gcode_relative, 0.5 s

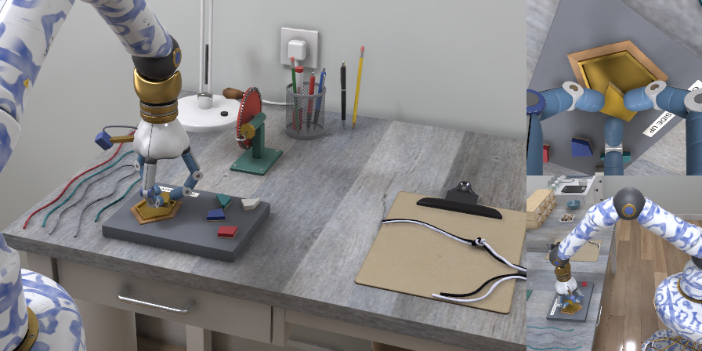R 593 -3 795, 0 0 -100, 100 -2 0, 21, tips 0 -18 133, 17 8 133, -16 9 133. Base. Camera -585 -537 1483, 86 26 -45, 30 -95 1

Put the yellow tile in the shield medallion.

G91 G1 X-0.1 Y0.1 Z-8.5 A0.0 B0.0 C0.0 S5.6
